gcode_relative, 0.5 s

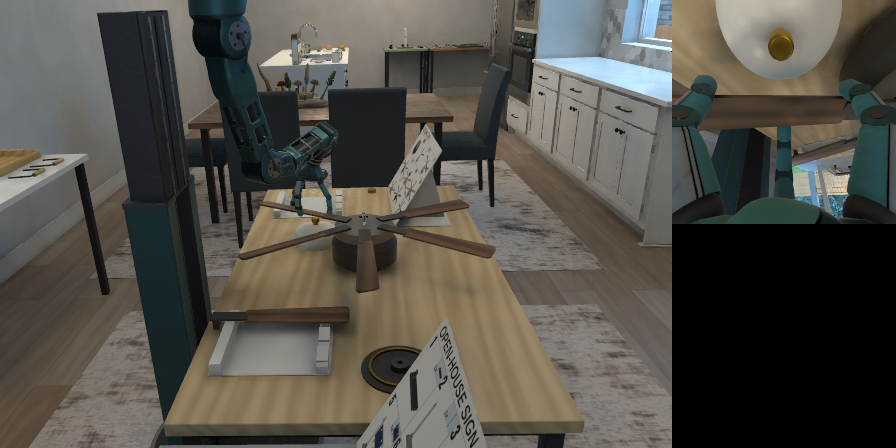R 213 269 130, -14 -34 -93, 54 -82 22, 104, tips 0 -88 149, 67 39 153, -14 8 155. Base. Camera 398 -1327 723, -5 93 -37, 100 4 -3

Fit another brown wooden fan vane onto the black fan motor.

G91 G1 X0.0 Y0.0 Z0.0 A0.0 B0.0 C0.0 S129.6
M100 (thumb) 0.0 -12.1 -3.5
M100 (index) 14.8 9.2 -4.3
M100 (middle) -24.7 14.4 5.2
